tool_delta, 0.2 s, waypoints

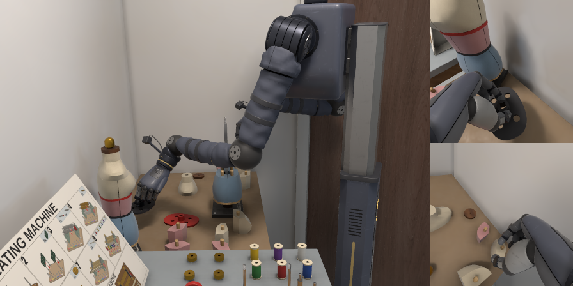R 90 508 1645, -18 98 -11, -43 2 90, 11, tips 15 28 124, 15 65 125, 6 44 74, -10 40 66, -22 39 59. L -268 583 1276, -39 91 14, 35 0 94, 9, tips 15 -30 124, 15 -64 125, 7 -45 63, -10 -42 56, -22 -42 51. Base. Camera 680, -1 29 96, 100 3 0

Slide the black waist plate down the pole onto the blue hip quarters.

R500500500500500500499t500500500i500500500m500500500r500500500l500500499 L495510475492500517491t501485496i502513496m500500500r500500500l500500500
